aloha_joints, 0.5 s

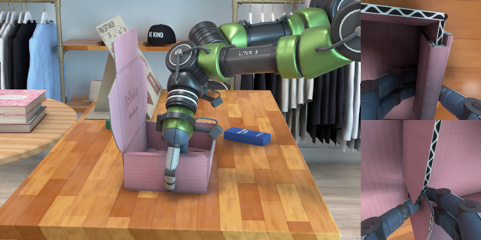R joints -24 -10 95 -30 -78 -56, 450 -97 43, 36 29 -89, -8 96 28, 0, tips 0 -8 144, 12 10 147, -12 6 146. L joints -27 -1 83 -41 -94 -63, 434 137 19, 12 3 -99, 6 100 4, 4, tips 0 10 143, 12 -11 144, -12 -12 143. Torso joints 755. Base. Camera 370 1125 422, 4 -96 -27, -100 -5 0
[-0.463, -0.026, 1.442, -0.716, -1.634, -1.098, 0.03, 0.000, 0.010, 0.143, 0.012, -0.011, 0.144, -0.012, -0.012, 0.143, -0.418, -0.172, 1.660, -0.523, -1.360, -0.969, 0.00, 0.000, -0.008, 0.144, 0.012, 0.010, 0.147, -0.012, 0.006, 0.146, 0.755, 0.000, 0.000, 0.000]

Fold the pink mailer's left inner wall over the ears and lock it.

[-0.326, -0.122, 1.571, -0.516, -1.459, -1.164, 0.00, 0.000, 0.004, 0.141, 0.012, -0.006, 0.143, -0.012, -0.012, 0.144, -0.426, -0.203, 1.839, -0.502, -1.495, -1.043, 0.13, 0.000, -0.018, 0.145, 0.012, 0.016, 0.147, -0.012, 0.015, 0.146, 0.755, 0.000, 0.000, 0.000]
